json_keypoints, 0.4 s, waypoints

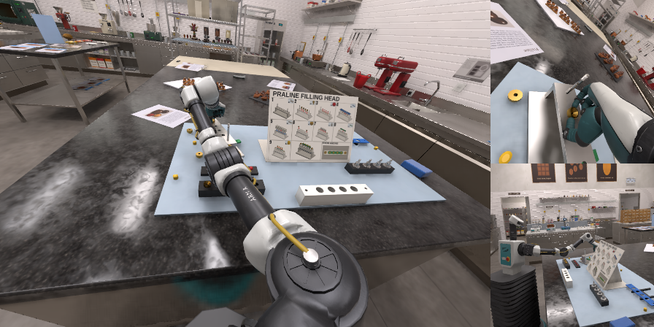R 600 -649 87, 4 -7 -100, 43 -90 8, 12, tips 17 27 106, 18 64 108, 6 45 62, -10 43 56, -22 41 51. Base. Head -58 34. Camera 106 -80 444, 35 -70 -62, -84 -53 11
{"arm": {"points": [595.7, -639.9, 206.2, 593.4, -634.3, 85.2, 607.2, -663.3, 87.9], "thumb": [16.5, 27.1, 105.7], "index": [17.7, 63.7, 108.1], "middle": [6.2, 44.8, 62.5], "ring": [-10.1, 43.0, 55.8], "little": [-21.9, 41.4, 51.3]}, "base": [0.0, 0.0, 0.000], "head": [-1.016, 0.599]}

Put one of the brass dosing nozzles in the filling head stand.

{"arm": {"points": [572.1, -619.7, 258.4, 567.8, -610.1, 137.1, 585.6, -647.6, 140.6], "thumb": [15.6, 21.4, 106.6], "index": [16.6, 72.7, 107.2], "middle": [6.2, 44.1, 69.6], "ring": [-10.0, 41.2, 61.8], "little": [-21.4, 39.8, 56.0]}, "base": [-0.1, 0.3, 0.000], "head": [-1.007, 0.598]}
